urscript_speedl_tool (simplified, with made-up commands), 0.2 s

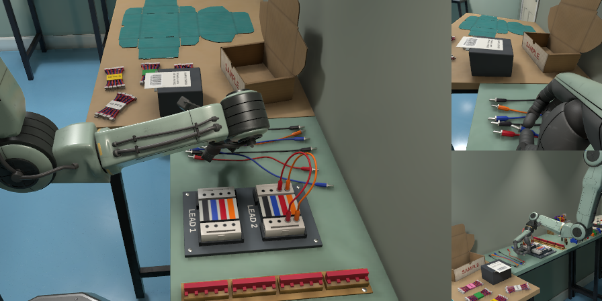R -28 597 724, -39 91 15, 37 0 93, 0, tips 22 44 129, 25 65 131, 8 53 81, -13 50 72. Base. Camera 633, 0 64 77, 100 -1 0

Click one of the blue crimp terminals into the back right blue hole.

speedl(in_tool([0.001, -0.002, -0.103, 0.01, -0.21, -0.11]), a=5)
rq_move(255)
set_thumb([-0.003, 0.006, -0.003])
set_index([-0.003, -0.006, 0.001])
set_middle([0.000, 0.002, -0.008])
set_ring([0.000, 0.003, -0.008])
set_base([0.000, 0.000, 0.00])
